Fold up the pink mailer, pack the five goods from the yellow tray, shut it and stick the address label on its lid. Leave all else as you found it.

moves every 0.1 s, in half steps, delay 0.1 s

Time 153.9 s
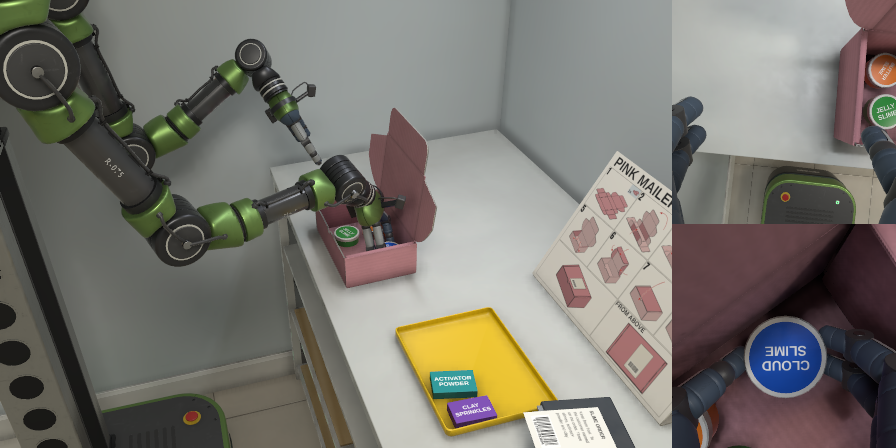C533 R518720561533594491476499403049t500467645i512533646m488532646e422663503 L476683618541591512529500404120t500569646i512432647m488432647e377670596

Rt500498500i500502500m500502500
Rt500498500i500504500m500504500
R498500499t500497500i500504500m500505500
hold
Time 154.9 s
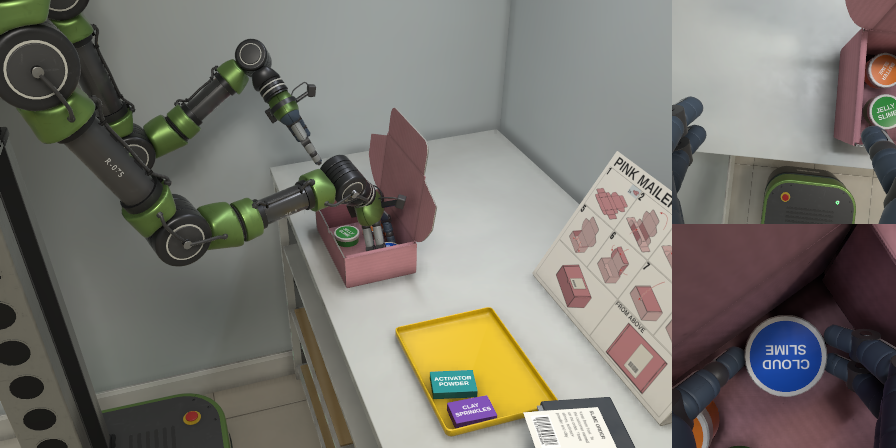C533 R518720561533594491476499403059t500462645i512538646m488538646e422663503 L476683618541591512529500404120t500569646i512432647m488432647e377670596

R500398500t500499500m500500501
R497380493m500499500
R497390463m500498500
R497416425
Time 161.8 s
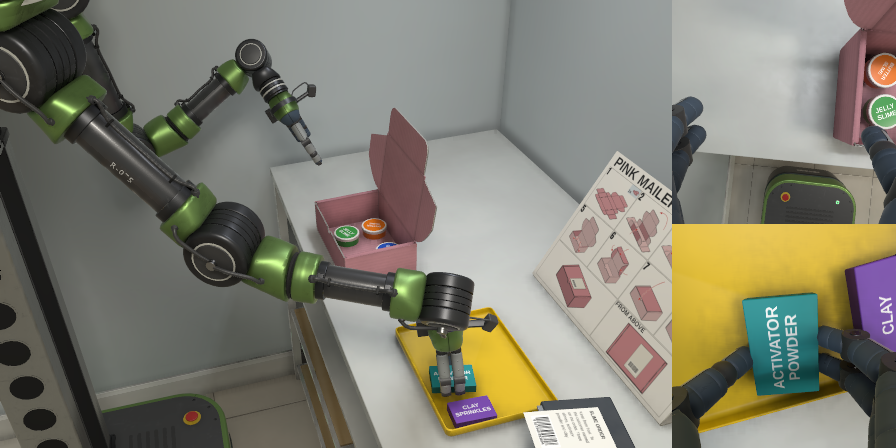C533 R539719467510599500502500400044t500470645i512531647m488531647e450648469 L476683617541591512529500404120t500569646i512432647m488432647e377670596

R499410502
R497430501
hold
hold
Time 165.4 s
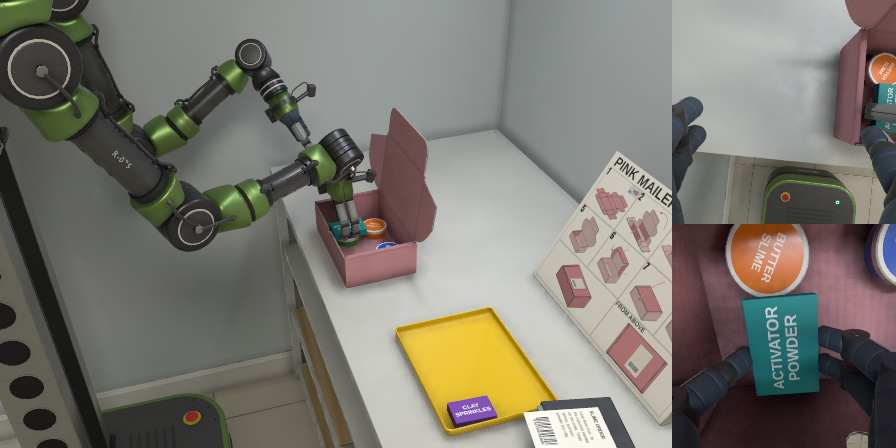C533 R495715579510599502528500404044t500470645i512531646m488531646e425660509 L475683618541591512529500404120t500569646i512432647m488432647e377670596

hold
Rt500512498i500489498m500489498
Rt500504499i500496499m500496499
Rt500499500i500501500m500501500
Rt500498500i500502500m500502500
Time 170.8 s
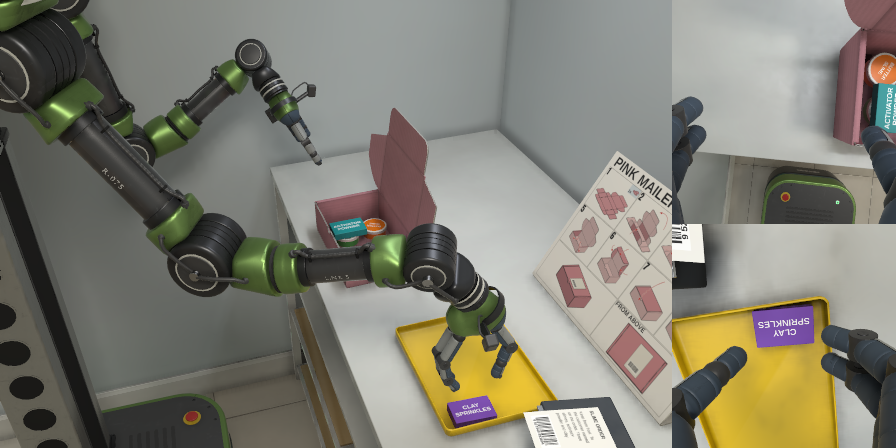C533 R545701448502599489402500480058t500462646i512537646m488536646e443653470 L476683617541591512529500404120t500569646i512432647m488432647e377670596

R496578500
R496574500m500509500
R498560499501498498500
R497546501
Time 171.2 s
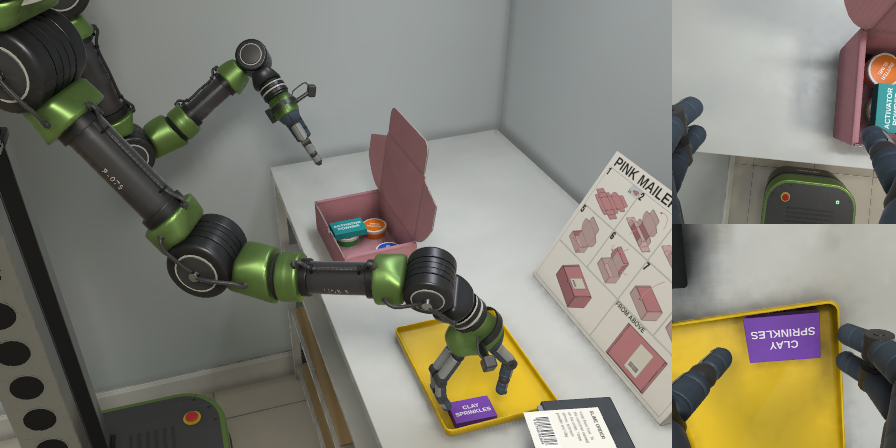C533 R545713448502599489402499479081t500450646i512548646m488548647e443653470 L476683617541591512529500404120t500569646i512432647m488432647e377670596

R497528501
R497514501
R500508500
R503508502
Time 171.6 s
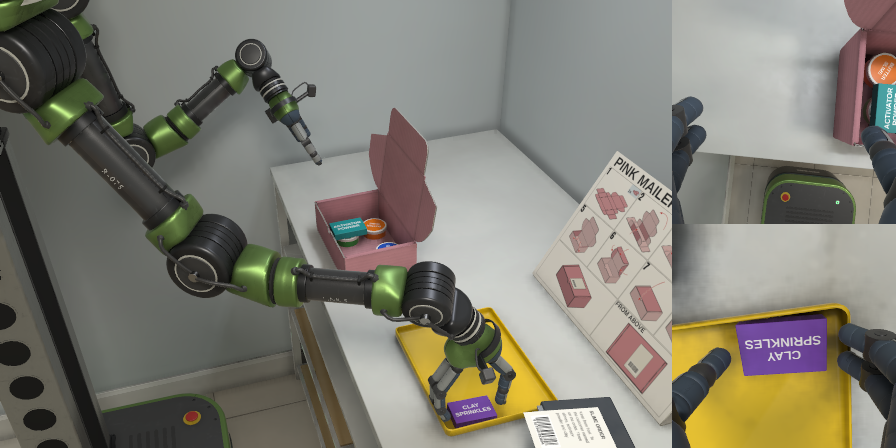C533 R545717448502599490402500478082t500450646i512549646m488549647e443653470 L476683617541591512529500404120t500569646i512432647m488432647e377670596

R506510501
R508512502
R508512502
R505510503
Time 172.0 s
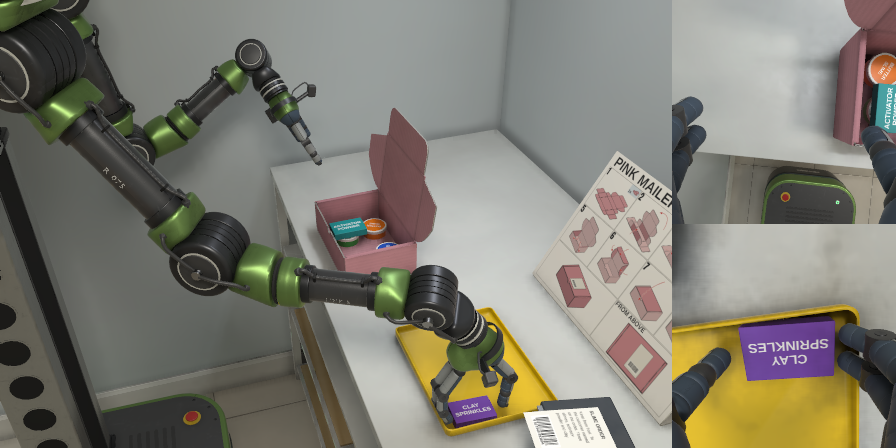C533 R547719449502599490402500478082t500450646i512549646m488549647e444652470 L476683617541591512529500404120t500569646i512432647m488432647e377670596

R503506502
hold
hold
hold
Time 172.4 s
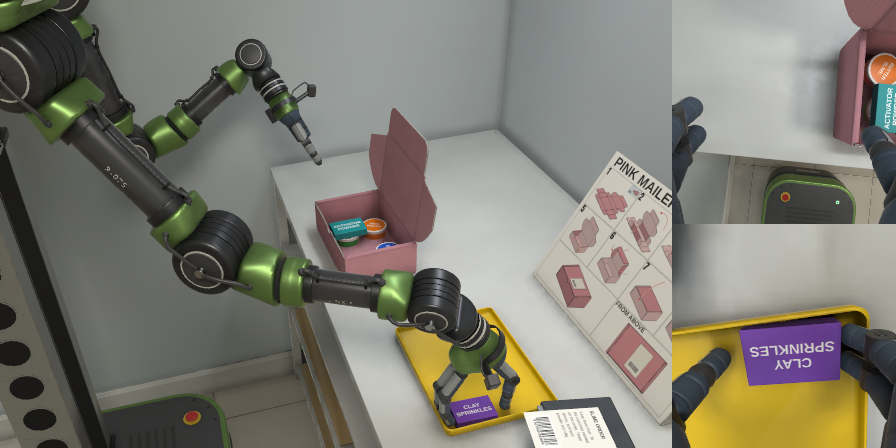C533 R547720449502599490402500478082t500450646i512549646m488549646e445652470 L476683617541591512529500404120t500569646i512432647m488432647e377670596

hold
Rt500505500i500494500m500495500
hold
Rm500495500
Rt500505500i500495500m500495500
Rt500505500i500495500m500495500
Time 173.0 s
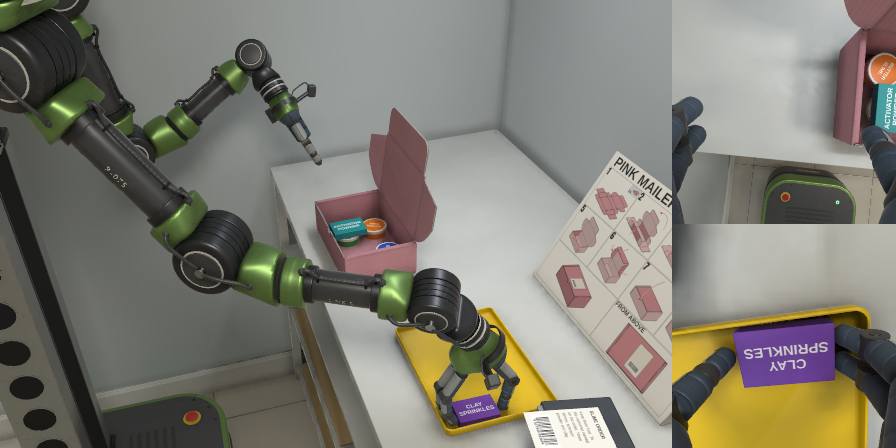C533 R547720449502599490402500478072t500455646i512544646m488544646e445652470 L476683617541591512529500404120t500569646i512432647m488432647e377670596

Rt500505500i500495500m500495500
Rt500501500i500499500m500499500
Rt500507499i500495500m500495500
Rt500514498i500490499m500490499
Rt500519497i500486499m500486499
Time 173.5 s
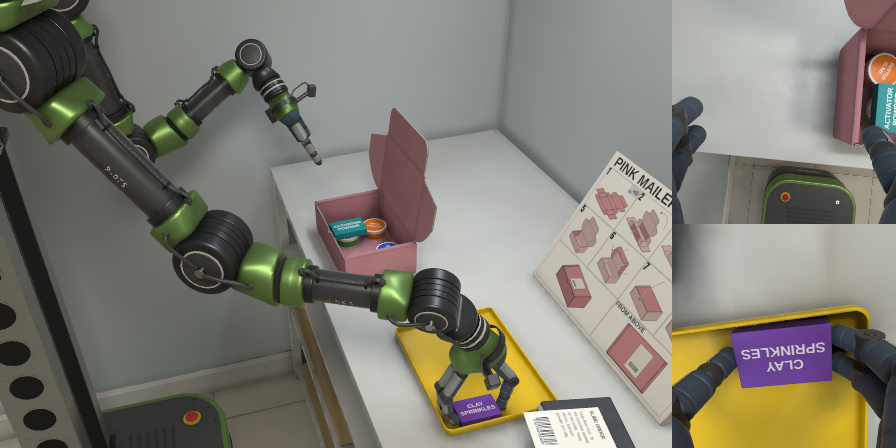C533 R547720449502599490402500478066t500458645i512541646m488541647e445652470 L476683617541591512529500404120t500569646i512432647m488432647e377670596

Ri500486498m500486498
Rt500518497i500484498m500484498
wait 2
R499492502
R499478502
R499452502
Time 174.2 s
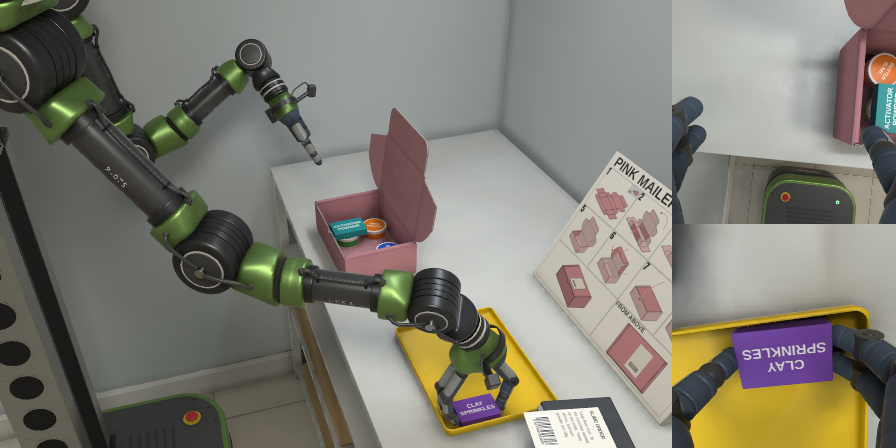C533 R547719449502599490402500478064t500459645i512540646m488541647e445652470 L476683617541591512529500404120t500569646i512432647m488432647e377670596

R497418501
R497410501
R497432501
hold
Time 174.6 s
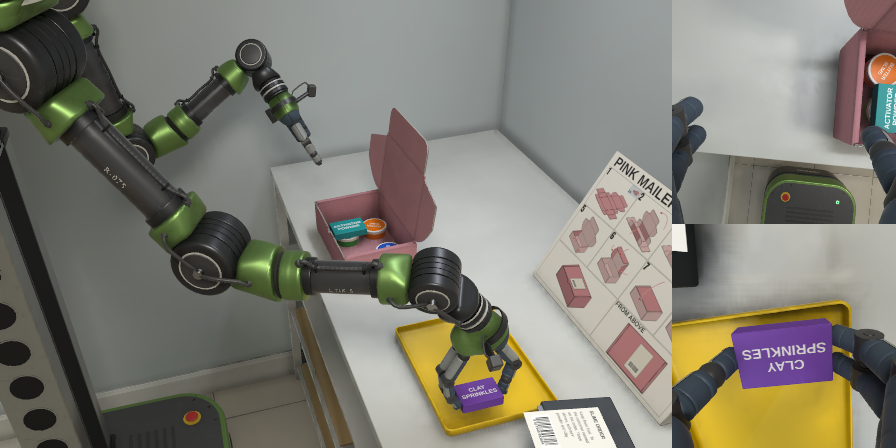C533 R548707449503599490402500478064t500459645i512540646m488541647e444652470 L476683617541591512529500404120t500569646i512432647m488432647e377670596

R497486501
hold
hold
hold
R485480528500488500500
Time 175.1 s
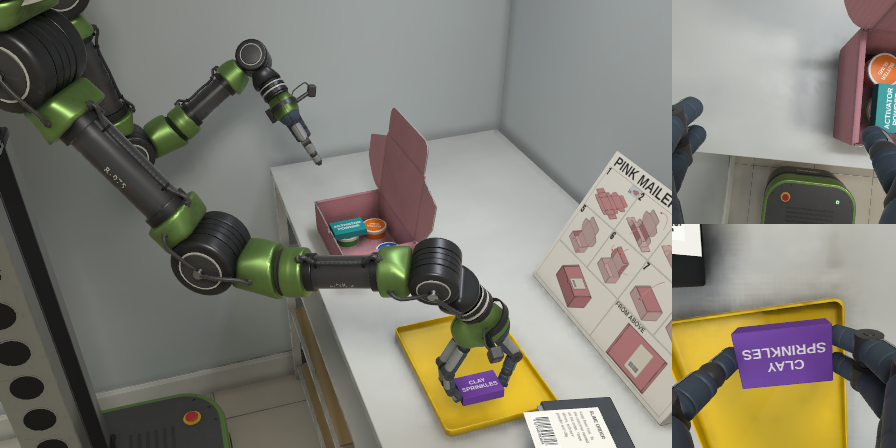C533 R547707449502599490402500478064t500459645i512540646m488541647e444652470 L476683617541591512529500404120t500569646i512432647m488432647e377670596

R471468555500476500500
R460466576500462500500
R456472583500456500500
R453482584500450500500
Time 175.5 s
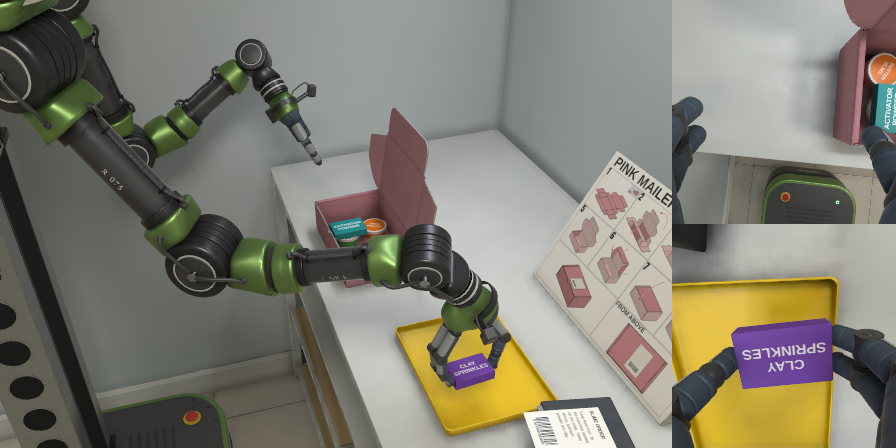C533 R543702458504599490407500463064t500459645i512540646m488541647e440656473 L476683617541591512529500404120t500569646i512432647m488432647e377670596

R454486582500448500500
R452488581499448502500
R454490582501448503500
R455490580502448501500
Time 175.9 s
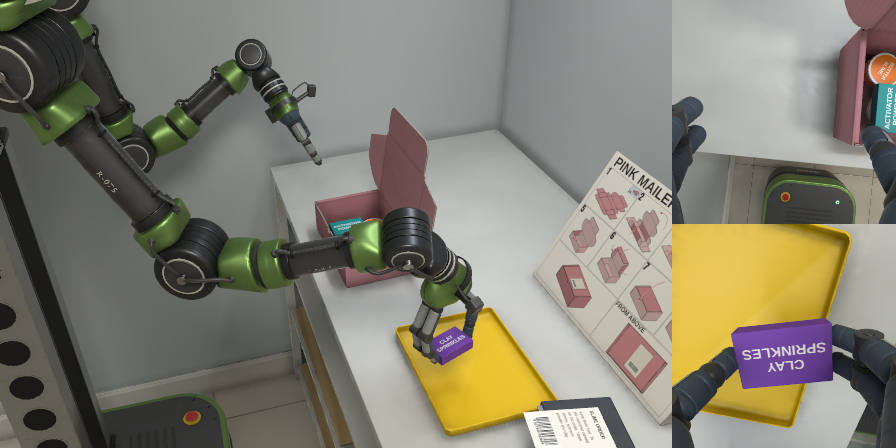C533 R536701471506599491421499439064t500459645i512540646m488541647e434660477 L476683617541591512529500404120t500569646i512432647m488432647e377670596

R455490580502448501500
R455488580502448501500
R453490579500448500500
R455490580500448500500
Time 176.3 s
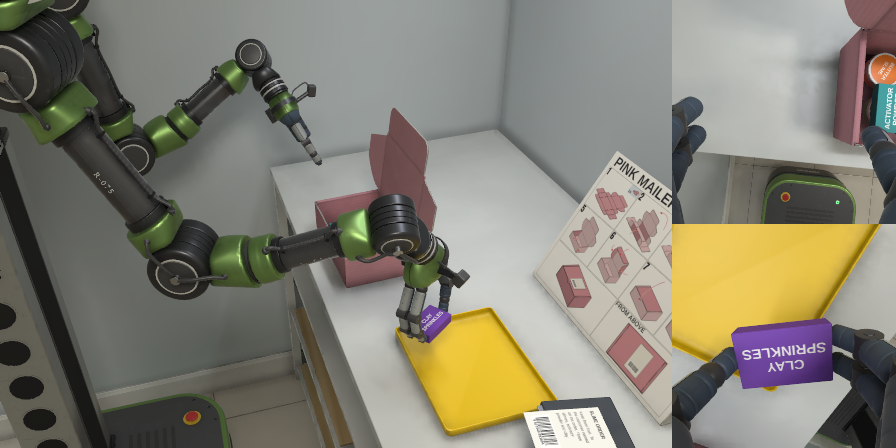C533 R530699483508599493441499420064t500459645i512540646m488541647e430662479 L476683617541591512529500404120t500569646i512432647m488432647e377670596

R453490579500448500500
R454490582502448501500
R455490580502448501500
R455490580502448501500
